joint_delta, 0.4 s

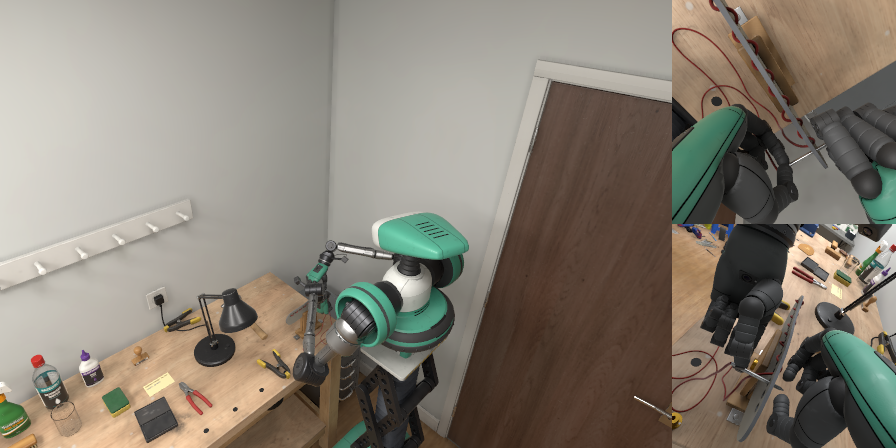R joints 48 26 -52 76 90 -77 -55, 458 -39 153, -17 9 -98, 1 100 9, 7, tips 18 32 107, 18 63 108, 7 44 74, -10 40 66, -22 39 60. L joints 20 24 -42 110 45 -77 146, 404 -47 157, 18 -92 -36, -5 -37 93, 0, tips 18 -38 106, 19 -51 108, 7 -45 63, -10 -43 56, -22 -41 51. Torso joints 455. Base. Camera -566 968 1406, 58 -62 -52, -72 -70 3

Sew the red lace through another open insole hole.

R500500500501500500500501t500499500i500500500m500500500r500500499l500500500 L516489504473507500488500t502483489i504516487m500500500r500500500l500500500 B500500500
